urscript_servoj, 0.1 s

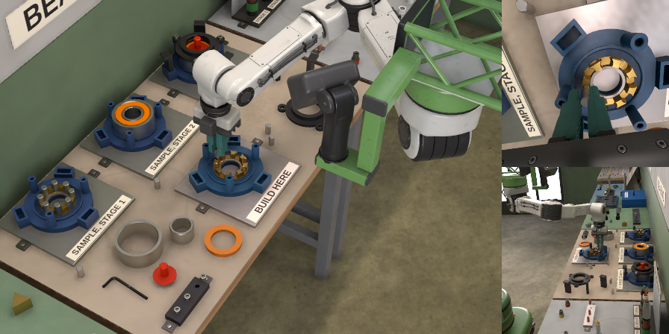R joints 49 94 -104 121 86 -76 -19, 799 12 64, 0 0 -100, -100 0 0, 13. Torso joints 401. Base. Camera 91 1066 1364, 35 -59 -73, -86 -51 0
servoj([0.8580, 1.6393, -1.8091, 2.1038, 1.5066, -1.3345, -0.3232])
rq_move(221)
set_torso([0.401])
set_base([0.000, 0.000, 0.0000])

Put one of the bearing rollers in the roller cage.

servoj([0.8553, 1.6314, -1.8168, 2.1011, 1.4970, -1.3324, -0.3214])
rq_move(230)
